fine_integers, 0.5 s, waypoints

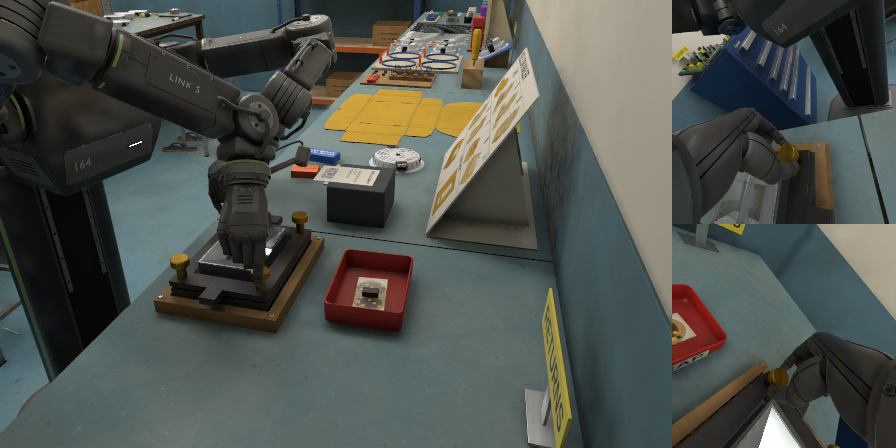R 540 -121 76, 0 0 -100, 53 -85 -1, 12, tips 13 23 104, 12 57 106, 6 38 53, -9 36 47, -18 35 42. L 382 17 75, 0 0 -100, 67 74 0, 11, tips 12 -23 104, 12 -57 106, 5 -38 53, -9 -36 47, -19 -36 43. Base. Camera 929 -600 473, -43 77 -47, 87 49 -1
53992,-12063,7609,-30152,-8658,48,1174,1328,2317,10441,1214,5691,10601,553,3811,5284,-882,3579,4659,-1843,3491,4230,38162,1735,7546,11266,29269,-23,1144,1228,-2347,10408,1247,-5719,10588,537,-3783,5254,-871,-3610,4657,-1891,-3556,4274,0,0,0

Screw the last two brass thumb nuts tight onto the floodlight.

53987,-11762,7650,-23716,-20594,43,2014,1343,1603,10446,1316,6438,10526,553,3711,5484,-853,3557,4674,-1799,3443,4272,38195,1793,7638,-2272,31285,-4,1988,1214,-1651,10411,1216,-6471,10520,537,-3683,5454,-885,-3583,4679,-1891,-3556,4374,4,1,0
